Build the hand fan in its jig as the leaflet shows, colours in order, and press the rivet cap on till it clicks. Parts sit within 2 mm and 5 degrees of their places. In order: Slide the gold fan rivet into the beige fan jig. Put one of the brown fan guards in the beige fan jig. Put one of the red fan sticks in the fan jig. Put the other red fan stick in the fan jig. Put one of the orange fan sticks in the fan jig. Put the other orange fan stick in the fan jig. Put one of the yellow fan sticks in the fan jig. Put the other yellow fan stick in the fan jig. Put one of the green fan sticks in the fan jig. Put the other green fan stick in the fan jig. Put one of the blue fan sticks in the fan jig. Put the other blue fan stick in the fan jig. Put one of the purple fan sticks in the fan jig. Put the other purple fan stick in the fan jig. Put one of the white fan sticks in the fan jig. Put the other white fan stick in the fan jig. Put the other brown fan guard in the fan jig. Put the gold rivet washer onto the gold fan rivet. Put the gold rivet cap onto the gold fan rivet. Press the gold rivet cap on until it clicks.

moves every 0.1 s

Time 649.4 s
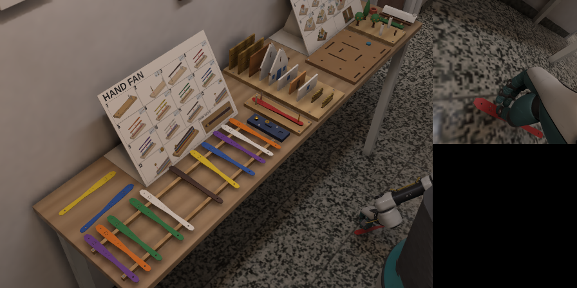C546 R663941553500600500478500597000t515539624i524553625m506555625r490541562l479540556e720830535

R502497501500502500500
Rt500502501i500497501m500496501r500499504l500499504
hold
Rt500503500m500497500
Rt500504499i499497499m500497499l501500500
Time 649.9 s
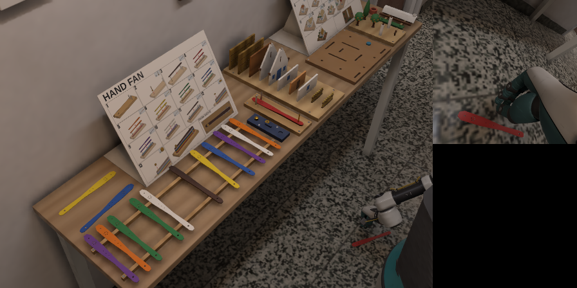C546 R663940553500600500479500598000t515541624i524551626m506551626r490540565l479539559e721829535

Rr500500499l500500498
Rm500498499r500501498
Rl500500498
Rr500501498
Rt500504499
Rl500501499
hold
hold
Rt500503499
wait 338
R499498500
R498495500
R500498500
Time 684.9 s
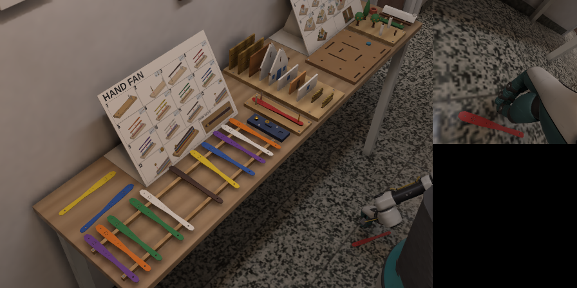C546 R663940553500600500479500598000t515541625i523551626m506551626r490541563l478540556e721829535

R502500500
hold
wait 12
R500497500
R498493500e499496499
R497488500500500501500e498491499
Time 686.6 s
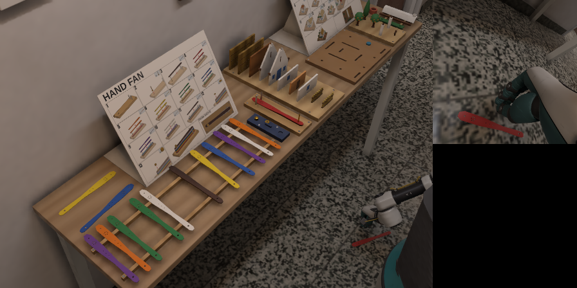C546 R663939553500600500479500598000t515541625i523551626m506551626r490541563l478540556e721829535

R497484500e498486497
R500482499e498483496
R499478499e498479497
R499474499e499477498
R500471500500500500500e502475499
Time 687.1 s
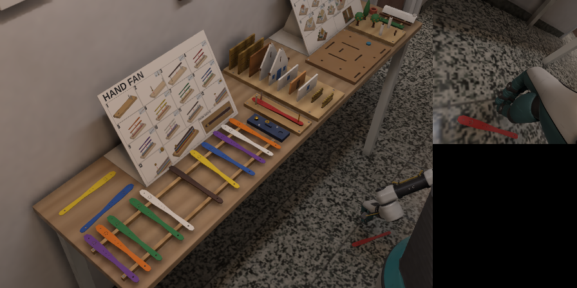C546 R661930553499600500479500598000t515541625i523551626m506551626r490541563l478540556e720819534

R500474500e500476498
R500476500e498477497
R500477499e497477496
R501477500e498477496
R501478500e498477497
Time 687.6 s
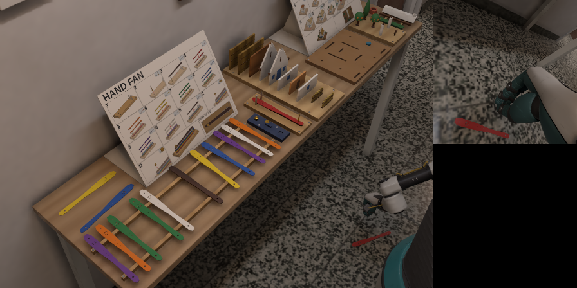C546 R661917553499600500479500598000t515541625i523551626m506551626r490541563l478540556e720806533

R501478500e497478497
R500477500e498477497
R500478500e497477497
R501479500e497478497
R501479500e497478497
